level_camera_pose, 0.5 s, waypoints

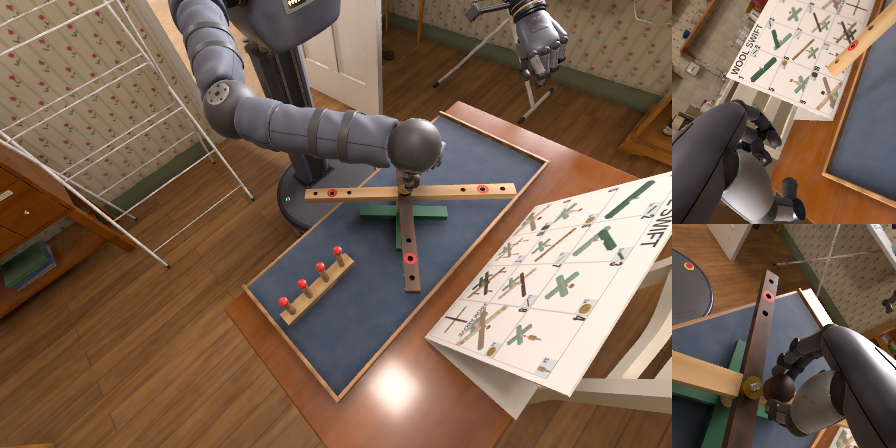R 87 504 406, 3 100 -1, 31 0 95, 23, tips 15 27 124, 24 65 125, 6 66 125, -10 42 56, -22 42 51. L 377 474 617, 25 93 -28, 1 29 96, 22, tips 16 -21 107, 17 -72 108, 6 -43 74, -10 -40 66, -22 -39 59. Base. Camera 659, -12 85 52, 99 14 0
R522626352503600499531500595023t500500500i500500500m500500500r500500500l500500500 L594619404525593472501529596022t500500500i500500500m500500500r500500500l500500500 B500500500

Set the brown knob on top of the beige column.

R521626351500600500528500596008t502516495i499492497m500492497r500499501 Lr500500499
